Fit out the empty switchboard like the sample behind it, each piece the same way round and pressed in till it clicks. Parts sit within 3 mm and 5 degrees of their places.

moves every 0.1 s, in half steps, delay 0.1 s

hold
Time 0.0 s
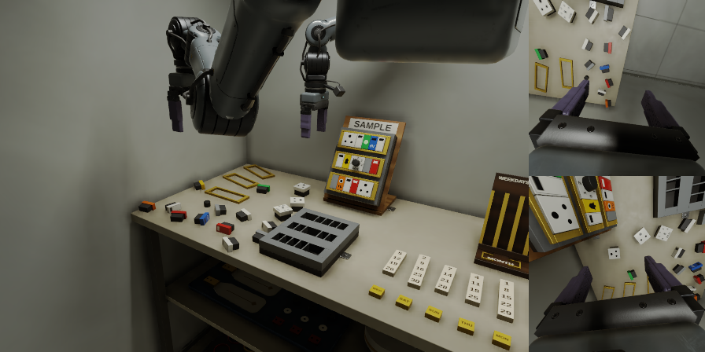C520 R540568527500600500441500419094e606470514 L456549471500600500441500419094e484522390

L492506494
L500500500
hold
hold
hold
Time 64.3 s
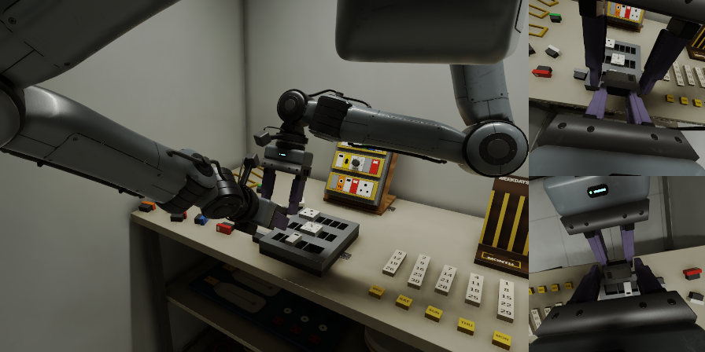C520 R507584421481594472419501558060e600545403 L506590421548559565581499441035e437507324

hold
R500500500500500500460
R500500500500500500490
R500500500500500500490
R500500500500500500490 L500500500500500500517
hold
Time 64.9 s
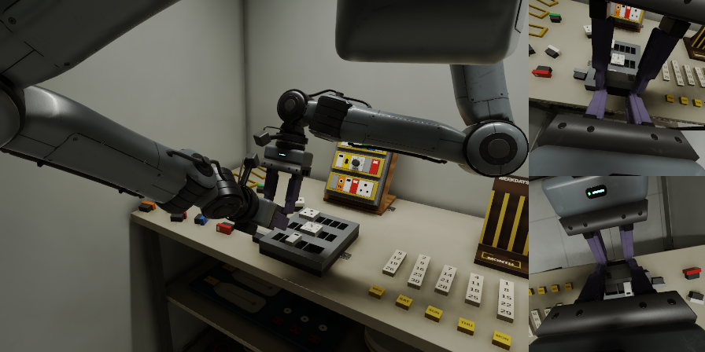C520 R507584421480594472419501559044e600545403 L507590421548559565581500441035e437507324

hold
hold
L500498498
L496492492
R502498502500498500500 L485484482
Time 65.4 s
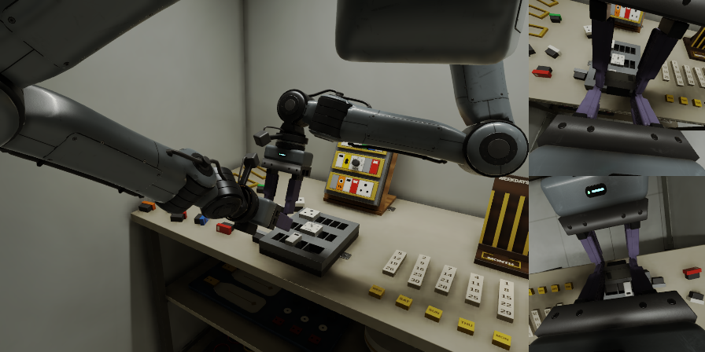C520 R507584421480594472419501559044e600545403 L506590421548559565581499441052e437507324

R506496508502494500500 L471472469498500502500
R513494518504486498500 L455460460492500506500
R531502541508464496500 L433454460475500519500
R548514566512440494500 L411452467459500529500e464402509
R561528586516422495500 L397450476449502536500
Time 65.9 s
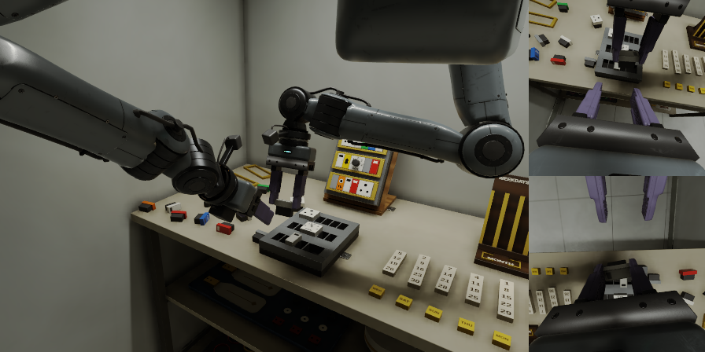C520 R512584428488596473409500541044e600546405 L494580412541572556581500441052e433495316

R567538596520412497500 L393454478443502540500
R570542600522406499500 L413462483453500534500
R568542602522406503500 L444476490471498523500
R565544598520408507500 L474488493484500513500
R561544592518412509500 L492496498
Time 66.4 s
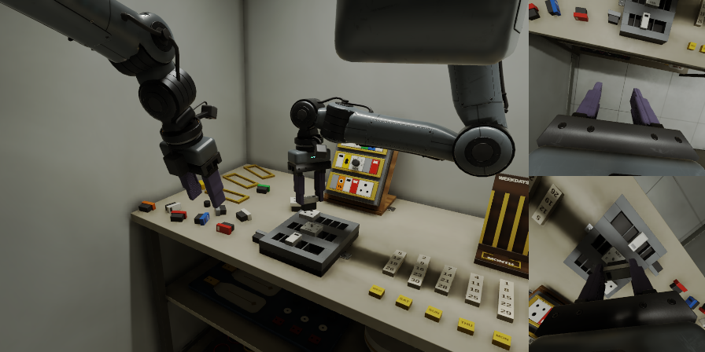C520 R530595455504599490410499457044e603547412 L472570407517595525581500441052e427472331

R547546572514430510500
R530546551508450508500
R515540527504472504500
R504528510
R502514502
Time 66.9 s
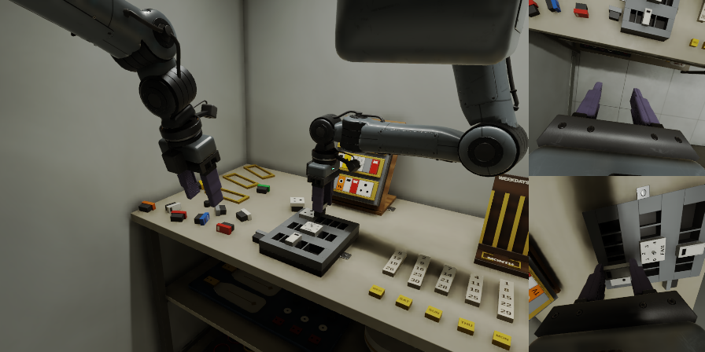C520 R540607470500600500441500419044e606546409 L471570407517596523581500441052e427471332

hold
hold
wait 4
R500502498
R502506496
R502512498
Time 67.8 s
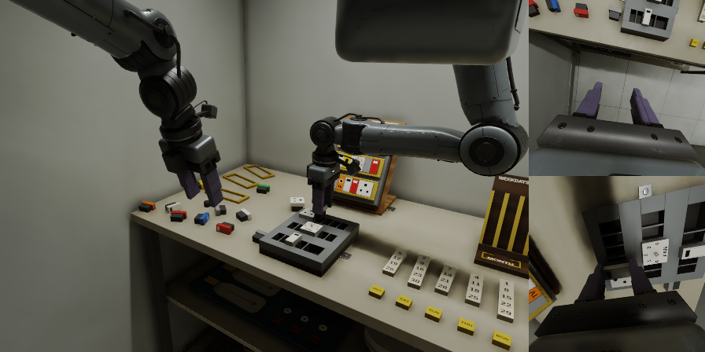C520 R540608470500600500441500420044e607546409 L471570407517596523581500441052e427471333

R500518500
R500522500
R500526500
R500528500
R500530500
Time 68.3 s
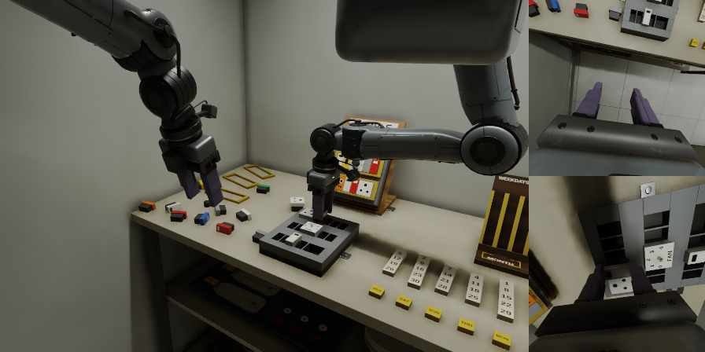C520 R540613470500600500441500420044e607546410 L471570407517596523581500441052e427471333

R500528500
R500524498
hold
hold
R500518498
R500510498
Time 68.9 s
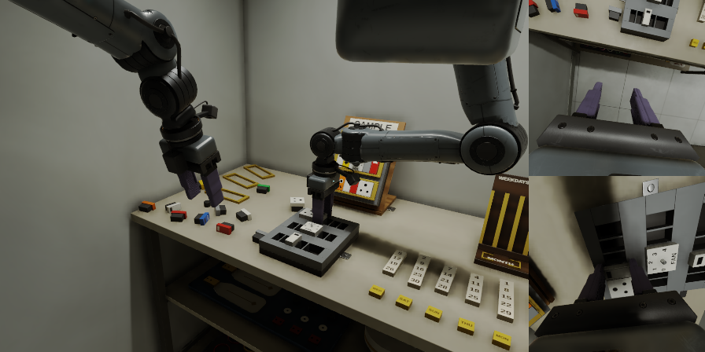C520 R540615470500600500441500420044e607546411 L471570407517596523581500441052e427471333

R500502498
R500496498500498500500
R500494500
hold
hold
hold
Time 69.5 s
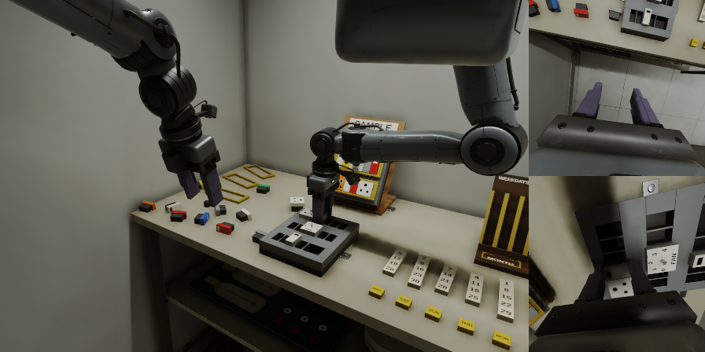C520 R540615470500600500441500419044e608546411 L471570407517596523581500441052e426471333

L502502504500498500500
L504506508500494500500
L508508514502490500500e502522506
L513510520502486500500e502534506
L515512523502480500500e504538512
L517512529504476498500e506544510
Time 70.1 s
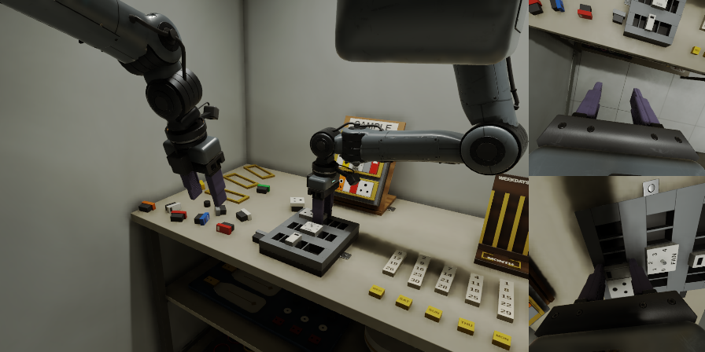C520 R540615470500600500441500419044e608546411 L473571410515596525585501447052e427475334

L519514531506472498500e510554508
L521516533506468496500e514562508
L521514537506464496500e516568507
L519514537506460494500e522574505
L517514533506458492500e528576501
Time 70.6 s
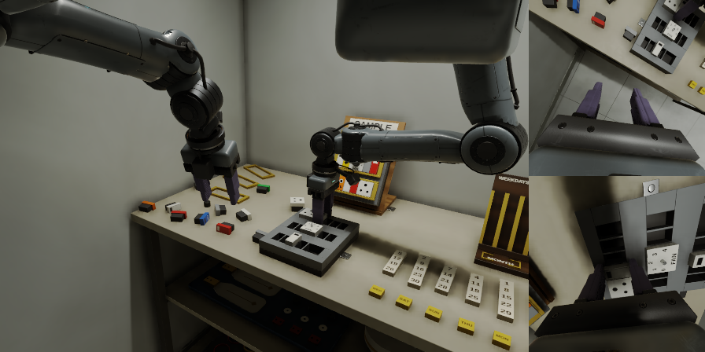C520 R540615470500600500441500419044e608546411 L478575419509594533596500474052e430491337

L515514531508454492500e534576497
L513514528508450492500e540578493
L509514520506448490500e546578490
L502516514504446490500e550576488
L498520508504446490500e552570486
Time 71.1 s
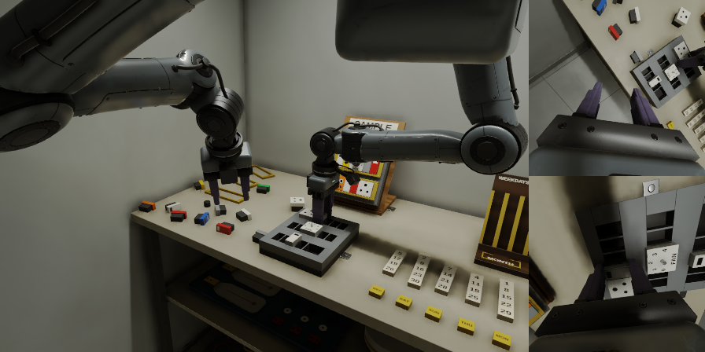C520 R540615470500600500441500419044e608546411 L482579427501591540598491519052e440512336

L496522500502446490500e555566482
L492524490500446490500e557562478
L489524484500448490500e555554476
L487528478498452492500e553548476
L489526474498456494500e551542478
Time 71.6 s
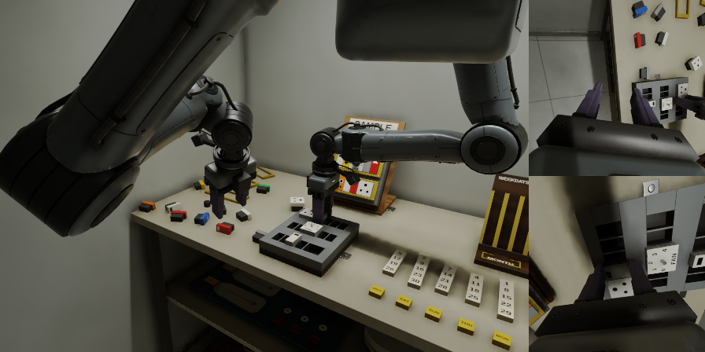C520 R540615470500600500441500419044e608545411 L480585425489592538574481565052e455530331

L491524472498460494500e547534478
L491524472496464496500e543528480
L491522474496470498500e537520485
L493518478496478498500e528516487
L495512482498484498500e520512489
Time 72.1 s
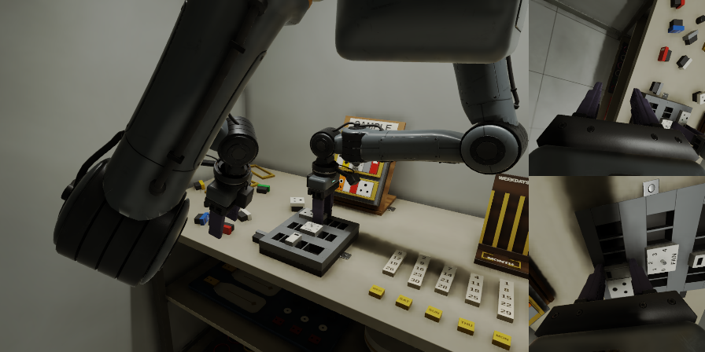C520 R540615470500600500441500419044e608545411 L477592418481593530544481588052e468539325

L498506490500490500500
L500502496500496500500
hold
hold
hold
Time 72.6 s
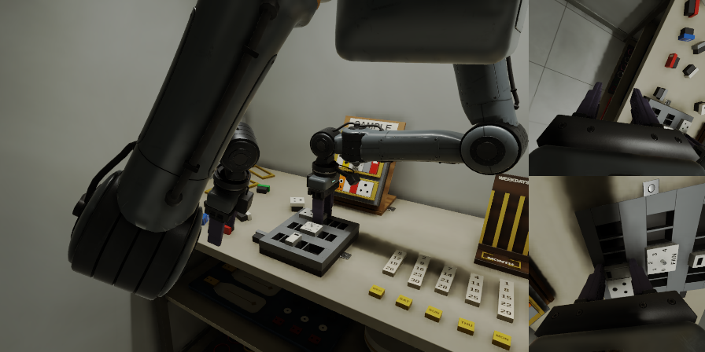C520 R540615470500600500441500419044e608546411 L477594415479594527536481591052e471541323

L500498504502496500500
L497490516508484496500
L491480532514466492500e528516507
L483470543522446487500e546522506
L474462545527426481500e554526504
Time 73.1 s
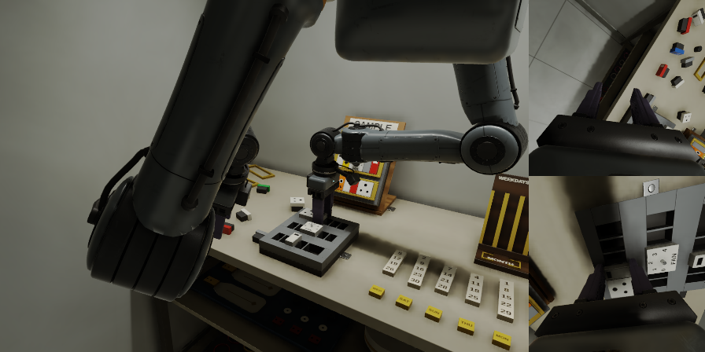C520 R540615470500600500441500419044e608545411 L475591420478593531517473595052e474542324

L455456536531408477500e562526502
L441462516531392471500e572524499
L429474484527380467500e580522499
L426490451521370463500e584516497
L435510418515366459500
